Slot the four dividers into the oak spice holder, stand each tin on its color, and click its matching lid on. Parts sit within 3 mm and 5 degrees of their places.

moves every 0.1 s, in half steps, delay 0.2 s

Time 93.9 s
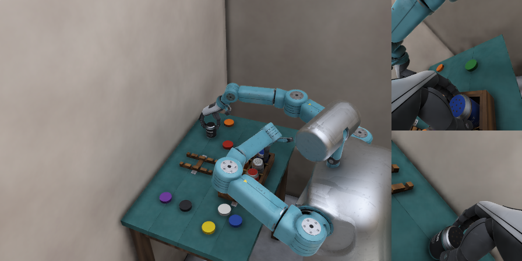C538 R495773600500600500405500530047t515514625i521577626m504574625e586727571 L549770543501600501522500402047t514485624i522422626m504424625e506717462

Rt501516497i500491498m500499499 L488440486i500498500
R500498498t500513498m500497499 L479424472i500498500m500498500
R500484494t500513498i500490498m500495499 L463434449t501502500i500497500m500497500e469466448
R505466486500498500500 L445458429m500497500e453478427
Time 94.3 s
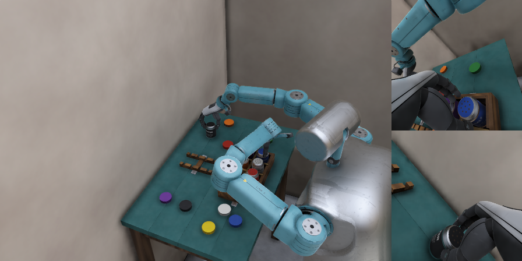C538 R495773600500600500405500530043t515517624i521576625m504575625e586727571 L546759540501600501522501402052t514488624i522420626m504421625e504712459

R513450462500494500500 L434486417i499499500e445492413
R520444433500488500500 L433506414
R525450411500484500500 L433516414
R529460400498482499500 L433516414498500500500
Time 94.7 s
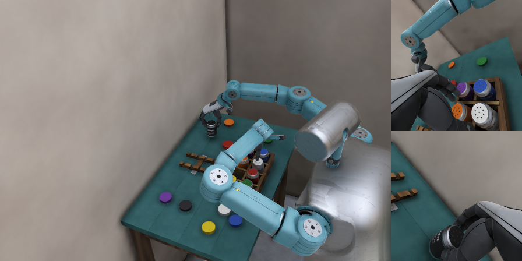C538 R497764593500600501403500526043t515517624i522576625m504574625e592722574 L534754524501600501522501402056t515489625i521418626m504418625e494710442

R532466395498482499500 L431516414
R532468395500482500500e531474509 L432516416e475520393
R531466393500482500500e523472502 L434516415e483520389
R531468393498482499500e515474501 L433516414e494520386
